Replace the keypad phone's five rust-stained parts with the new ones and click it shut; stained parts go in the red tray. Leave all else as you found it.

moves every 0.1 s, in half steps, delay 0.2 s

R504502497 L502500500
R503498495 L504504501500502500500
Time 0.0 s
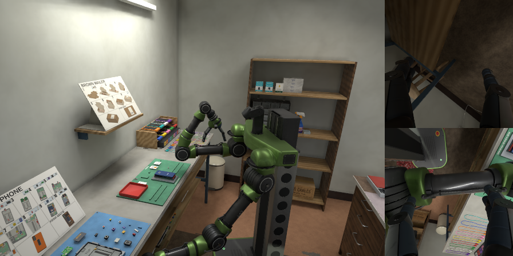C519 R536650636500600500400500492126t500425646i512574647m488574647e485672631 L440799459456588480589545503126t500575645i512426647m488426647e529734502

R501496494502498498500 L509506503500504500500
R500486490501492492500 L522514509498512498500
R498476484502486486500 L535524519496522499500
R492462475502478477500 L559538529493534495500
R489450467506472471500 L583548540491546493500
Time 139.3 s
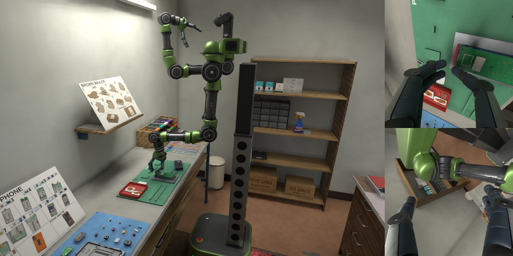C519 R498486704566571524438570466126t500425646i512574647m488574647e470542687 L436697610467594500594533486010t500514645i512487646m488487646e526629609

L461500496532392483500
L461500496529392477500
L461500498526392474500
L461500498522390472500
L461500498518390473500
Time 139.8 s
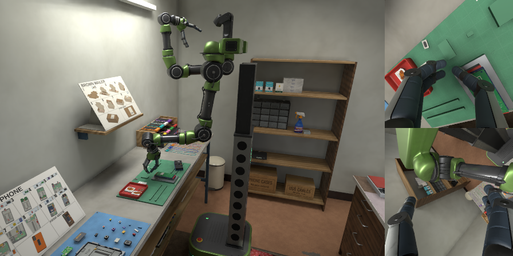C519 R498486704566571524438570466126t500425646i512574647m488574647e470542687 L428697610475597499577521560010t500514645i512487646m488487646e516629607

L461500498514388473500
L461500498510388476500
L463500498507388483500
L463500498506388489500
L465502497503388495500
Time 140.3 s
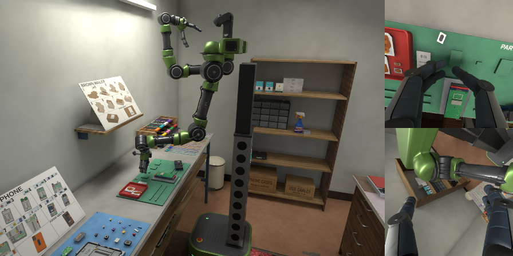C519 R498486704566571524438570466126t500425646i512574647m488574647e470542687 L420697610494600499515502599010t500514645i512487646m488487646e507627605

L465502499502390500500
L465504499502394500500
L465506499502400502500
L471516498502414502500
L477526498500432502500
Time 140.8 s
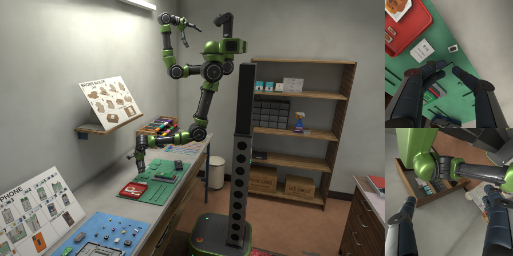C519 R498486704566571524438570466126t500425646i512574647m488574647e470542687 L413697610500600499448501585010t500514645i512487646m488487646e509627606

L488532498500456502500
L493532497
L500524498
L502516498
L502510498
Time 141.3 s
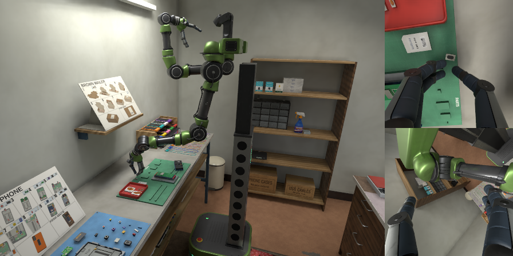C519 R498486705566571524438570466126t500425646i512574647m488574647e470542687 L408701610500600500412500548010t500514645i512487646m488487646e510628607

hold
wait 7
L501502496
L501504494
L501508492
L498510490
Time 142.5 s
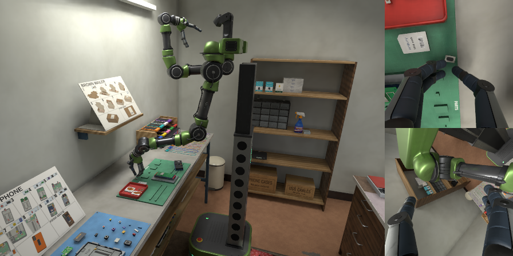C519 R498486704566571524438570466126t500425646i512574647m488574647e470542687 L408703610500600500412500547010t500514645i512487646m488487646e509628607

L498512490
L498514490
L498514490
L499514492
L499512494
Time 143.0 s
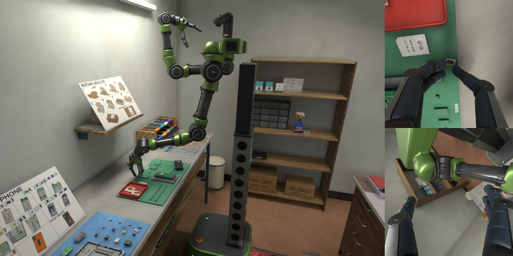C519 R498486704566571524438570466126t500425646i512574647m488574647e470542687 L407705609500600500412500547010t500514645i512487646m488487646e508627607

L501510496
hold
L504506497
hold
hold
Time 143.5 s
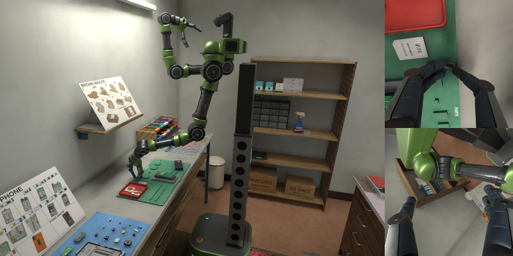C519 R498486704566571524438570466126t500425646i512574647m488574647e470542687 L407707608500600500412500547010t500514645i512487646m488487646e507627607

hold
Lt500495500i500505500m500505500
hold
Lt500495500i500505500m500505500
Lt500499500i500501500m500505500
Lt500500499m500505500
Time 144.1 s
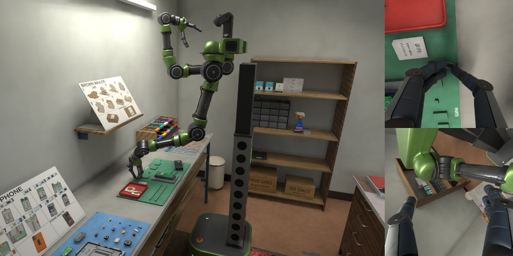C519 R498486704566571524438570466126t500425646i512574647m488574647e470542687 L407707608500600500412500547005t500512646i512489647m488490647e507627607

Lt500496498i500504498m500501499
Lt500492497i500506498m500502498
Lt500490496i500508497m500503497
L501502496
L501500496m500502499
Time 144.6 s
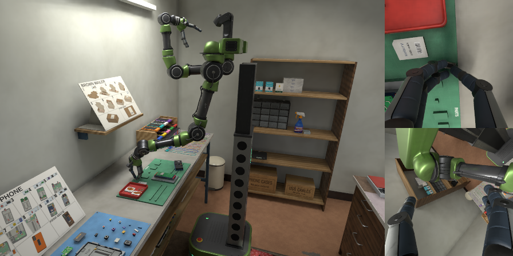C519 R498486704566571524438570466126t500425646i512574647m488574647e470543687 L407707608500600500412500547003t500511645i512489647m488495646e507627607

L503496495
L504490497
L504486497
L502484498
L502488498
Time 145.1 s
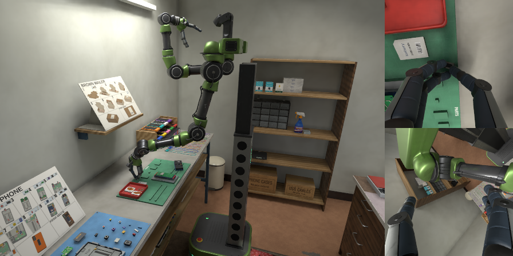C519 R498486704566571524438570466126t500425646i512574647m488574647e470542687 L407706608500600500412500547000t500509645i512487648m488497644e508627607

hold
L499496496
hold
hold
hold
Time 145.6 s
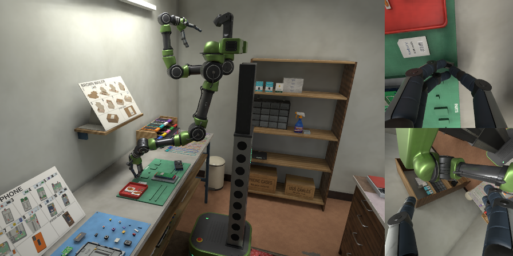C519 R498486704566571524438570466126t500425646i512574647m488574647e470542687 L407704608500600500412500547000t500509645i512487648m488497644e508627607

hold
L504502497
L504498497500504500500
L506492499500510500500
L510482498500526500500
L516474499500546500500
L522468499500568500500
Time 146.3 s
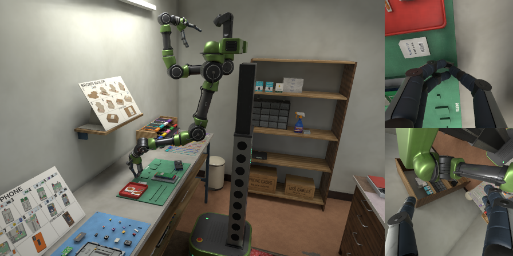C519 R498486704566571524438570466126t500425646i512574647m488574647e470542687 L407703608500600500413500550000t500509645i512487648m488497644e508627607

L526468500498586502500
L530474499498598502500
L531484501498604502500
L533492501501606504500
L533498501499606506500
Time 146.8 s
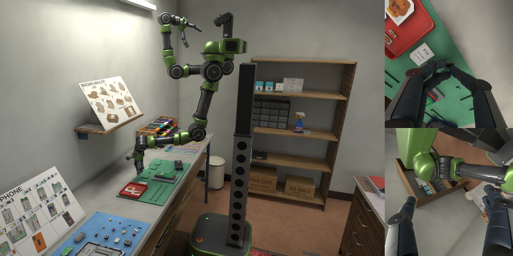C519 R498486704566571524438570466126t500425646i512574647m488574647e470542687 L412697608499600498450501586000t500509645i512487648m488497644e508627606

L535500501498606511500
L535500501497606517500
L535502501495606521500
L535502501492606526500
L535502503490606526500
